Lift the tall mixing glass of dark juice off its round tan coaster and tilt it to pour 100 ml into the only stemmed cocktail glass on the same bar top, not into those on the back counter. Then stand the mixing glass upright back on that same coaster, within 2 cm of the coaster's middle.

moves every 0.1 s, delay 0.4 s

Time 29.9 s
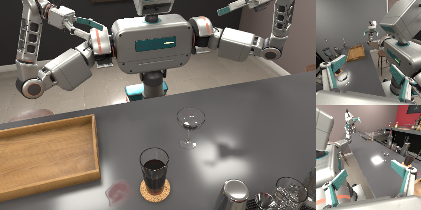C538 R435584483591537484488486402144e357637465 L564568494406530483496540592144e643626532

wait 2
R501499498
R504497495501500499500
R507494491
R510492488502499498500
R513490484502499498500
R516489479503499498500e502496497
R519488474504500497500e501496498
R523488469504500497500e501495498
R526489465504501496500e504495496
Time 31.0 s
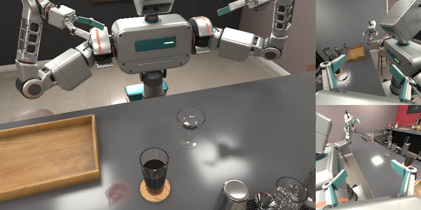C538 R438582480592536485489488401144e358636464 L563568494406530483496540592144e643626532

R529490459505501496500e503496496
R531493454506502496500e505494495
R533497450506503496500e505495495
R535502446505504497500e506495494
R537508442505506497500e504494496
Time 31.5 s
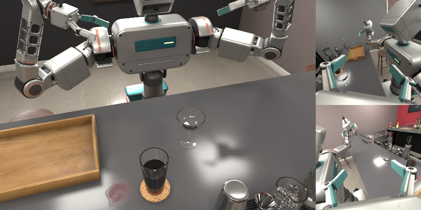C538 R447577468593534488489494401144e359633463 L563567494406530483496540592144e643626532

R537514438505507497500e503495497
R535521435505508498500e503495497
R533527433504509499500e504496496
R530533433504510500500e504496496
R527539434503510500500e502496498
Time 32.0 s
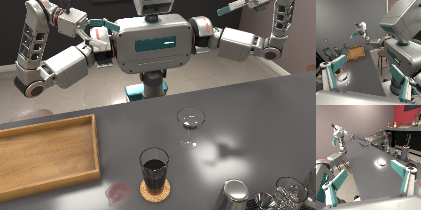C538 R463578445594532486484504401144e361630460 L563567494406530483496540592144e643626532

R523545435502510501500e502497498
R518550437501511502500e501496499
R514552440500511503500e501497499
R509554444500511504500e501495499
R505554448499510505500e501497499
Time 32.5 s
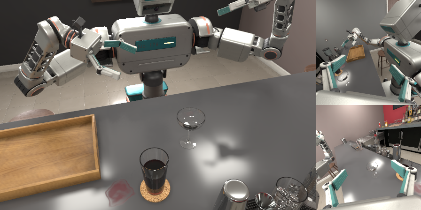C538 R477591417592533477473510404144e363628458 L564568494406530483496540592144e643626532

R500553453499509505500e501497499
R497551457498508505500e501498499
R495548463498508505500e501497499
R493543468498507505500e501497499
R492538474498506504500e501497499
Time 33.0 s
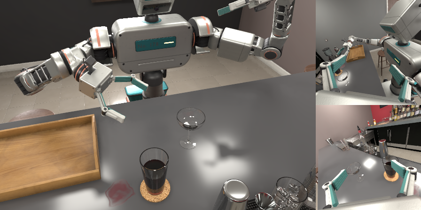C538 R482613392585538464458508409144e364627458 L563567494406530483496540592144e643626532

R492533478498505504500e500498500
R492527483498504503500e500499500
R494520487499503503500e501498499
R496513492e501498499
R498506496
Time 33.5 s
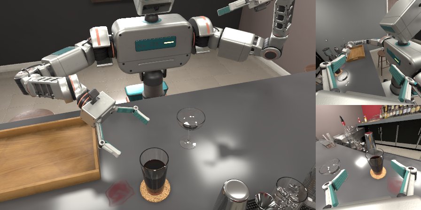C538 R479633377579542455449503414144e364626457 L563567494406530483496540592144e643626532

hold
hold
hold
R502503498500500500494
R506506496500500500486
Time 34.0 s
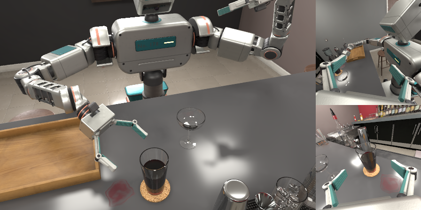C538 R478639373576544452447500415144e364626457 L563568494406530483496540592144e643626532

R513512492
R520517488500500500492
R525521484
R528522481500500500493
R528521481
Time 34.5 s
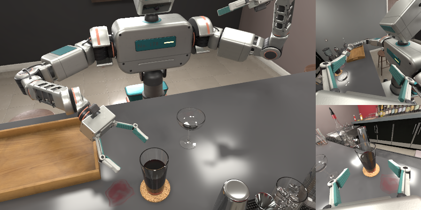C538 R479641371576544452447500415130e366626456 L563567494406530483496540592144e643626532

R526518483499501500492
R522516486
R518512489499501500492
R513508491500500500500
R509505494
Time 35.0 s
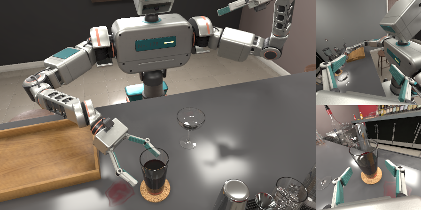C538 R491650364576544453447500415106e377630449 L563568494406530483496540592144e643626532

R505503496
hold
hold
R500500500500500500460
R500500500500500500460
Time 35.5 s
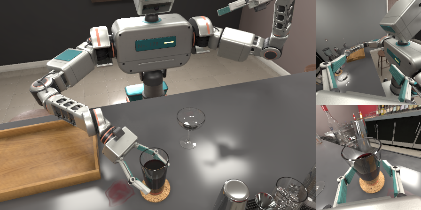C538 R497654360576544452447500415097e383632447 L563568494406530483496540592144e643626532

R500500500500500500460
R500500500500500500460
R500500500500500500490
R500500500500500500490
R500500500500500500490
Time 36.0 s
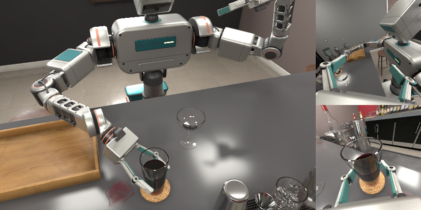C538 R497654360576544452447500415071e383632447 L563568494406530483496540592144e643626532

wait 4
R500496500
R500491500
R500480501
R501467503
R503455509499498500500
R506450515499495500500
R510452522498490501500
R513459528497486502500
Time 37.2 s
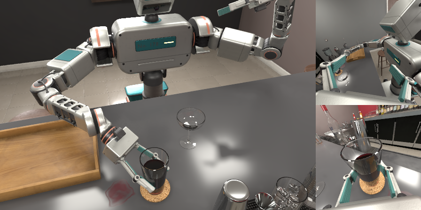C538 R497651360576545452447501415071e384630446 L563568494406530483496540592144e643626532

R514471530494485506500
R513482529491486508500
R513491527488488511500
R512498525487490512500
R512500523486492513500
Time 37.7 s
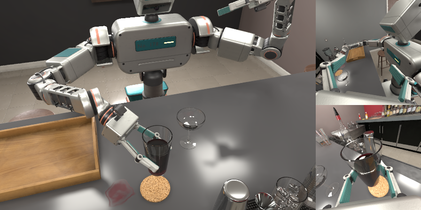C538 R500633368580545461457497410071e384622446 L563568494406530483496540592144e643626532

R511503522486494513500
R511504521485495513500
R510507521485497513500
R510507519486498513500e505482500
R509507517487499511500e506483500
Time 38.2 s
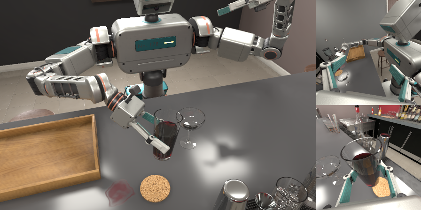C538 R506630379578552464475474407071e385616445 L563568494406530483496540592144e643626532

R507506513490499509500
R505504509493500506500
R502501505496500503500
R501500503
hold
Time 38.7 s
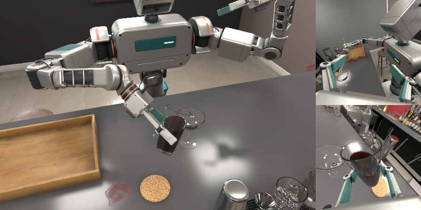C538 R510634387569557455485451414071e387610445 L564568494406530483496540592144e643626532

hold
hold
hold
hold
hold
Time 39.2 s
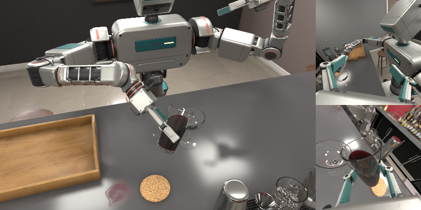C538 R511635389566558453487446417071e388609445 L563568494406530483496540592144e643626532

hold
hold
hold
R500497502498500501500
R501496502496500503500
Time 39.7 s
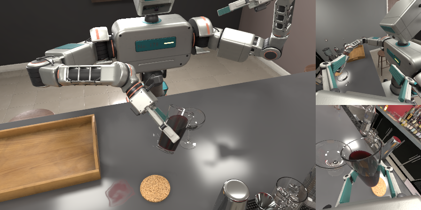C538 R511635389567558453487446417071e388609445 L563568494406530483496540592144e643626532

R502495503494500505500
R502494504493500506500
R502495504492500506500
R502495504492500506500
R501496503492500506500
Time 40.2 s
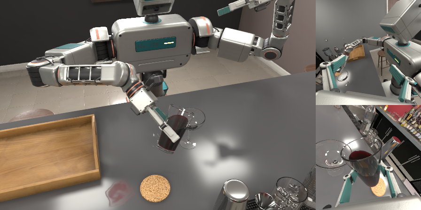C538 R511635389565558451488444418071e389608445 L563568494406530483496540592144e643626532

R501497502492500506500
R500496501492500506500
R499496500493500506500
R498496500494500505500
R499495500495500504500
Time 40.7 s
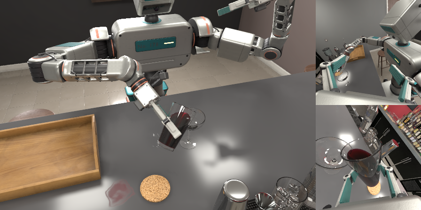C538 R512633390560557444494434425071e391603445 L563568494406530483496540592144e643626532

R499496500496500503500
R500496500496500503500
R499496500496500503500
R499496500495500503500
R499496500496500503500
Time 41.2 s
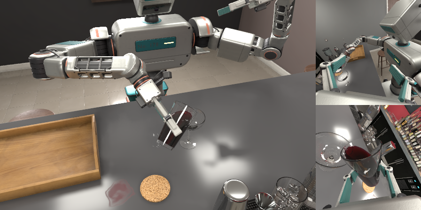C538 R512632390556556439499427432071e393600445 L563568494406530483496540592144e643626532

R500497501496500503500
R500496501496500503500
R500497501496500503500
R500496501497500503500
R499496501497500503500
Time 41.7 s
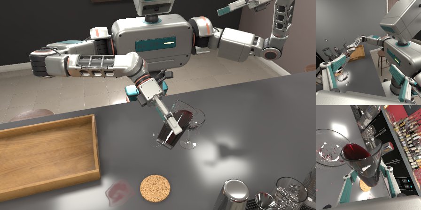C538 R512631390553555435502423437071e394599445 L563568494406530483496540592144e643626532

R499496501497500502500
R500497501497500502500
R500497501497500502500
R500497501497500502500
R500497501497500502500
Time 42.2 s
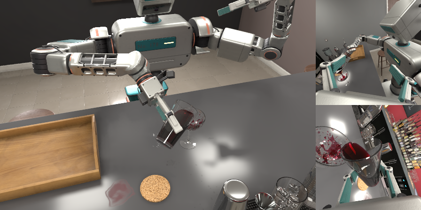C538 R512631390551554432506420441071e395597446 L563568494406530483496540592144e643626532

R499497500497500502500
R499496500497500502500
R500496501498500502500
R500497501
R500498501499500501500
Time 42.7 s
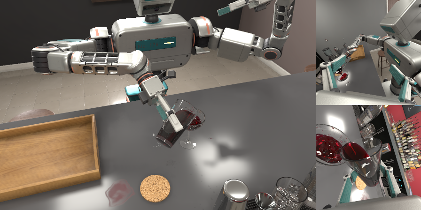C538 R512630390549552430509417445071e396595446 L563568494406530483496540592144e643626532

hold
hold
hold
hold
hold
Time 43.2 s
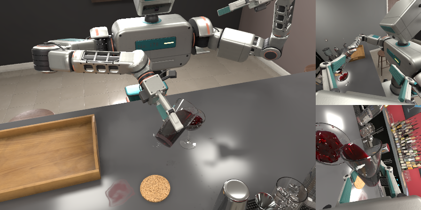C538 R512629390548551429510416447071e397594446 L564568494406530483496540592144e643626532

hold
hold
hold
hold
hold
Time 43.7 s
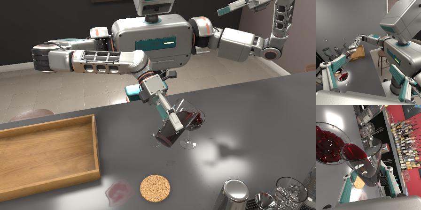C538 R512629390548551429511416447071e397594446 L563568494406530483496540592144e643626532

R500500501503500498500
R500502501505500495500
R500503500508500493500
R499504500510500491500
R500505501512500491500
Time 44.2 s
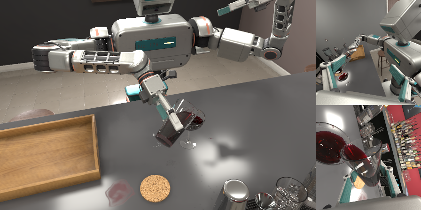C538 R512629390548551429511416447071e397595446 L563568494406530483496540592144e643626532

R501505502512500491500
R501504503510500492500
R500502502508500493500
R500501502505500495500
hold
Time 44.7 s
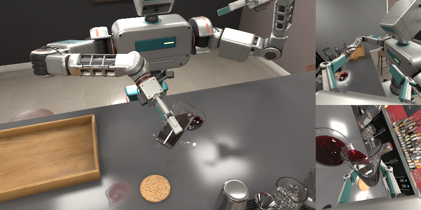C538 R512632390554555436502424435071e394600445 L563568494406530483496540592144e643626532

hold
hold
hold
hold
hold
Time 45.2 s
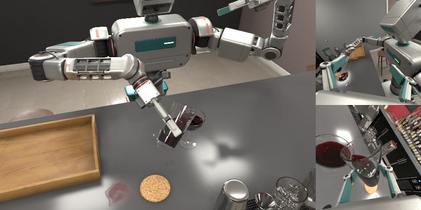C538 R512633390558557442496431428071e392603445 L563568494406530483496540592144e643626532

hold
hold
hold
hold
hold
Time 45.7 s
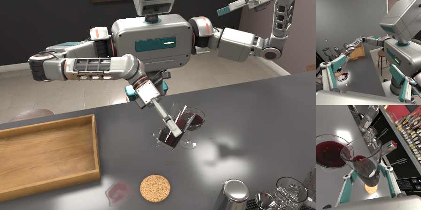C538 R512633390558557442496431428071e392603445 L563568494406530483496540592144e643626532

hold
hold
hold
hold
hold
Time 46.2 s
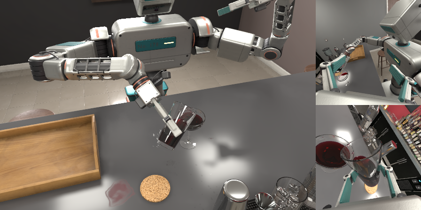C538 R512633390558557442496431428071e392603445 L563568494406530483496540592144e643626532

hold
hold
hold
R498497499502500498500
R497496496505500496500
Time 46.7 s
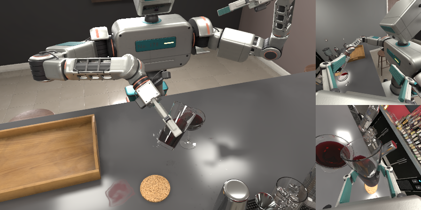C538 R512633390558557442496431428071e392603445 L563568494406530483496540592144e643626532

R494494492510500492500
R492492488514500489500
R490491486516500487500
R490490484516500486500e489512502
R490491483516502485500
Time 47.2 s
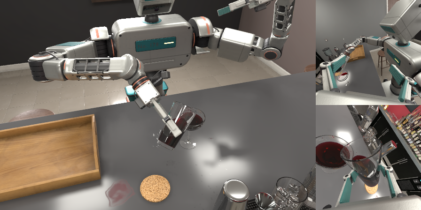C538 R512633390560557444494434426071e391604445 L564568494406530483496540592144e643626532

R490492483516503485500
R490493483516504485500
R489495482516505485500
R489497481515506485500
R488500480515508485500
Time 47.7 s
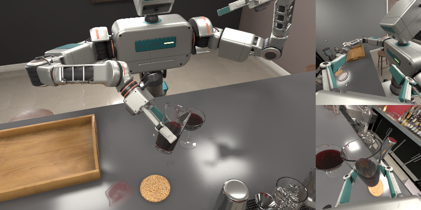C538 R508629383571556458482456412071e386610445 L563568494406530483496540592144e643626532

R488503478514510486500
R487508476513511487500
R486518472510513490500
R485529470507515493500
R487540474504513496500
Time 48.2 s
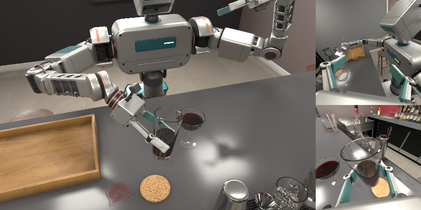C538 R504629375579549464467484407071e385618445 L563568494406530483496540592144e643626532

R490544481502509498500
R494540488500505500500
R496531494
R498521498
R499514500
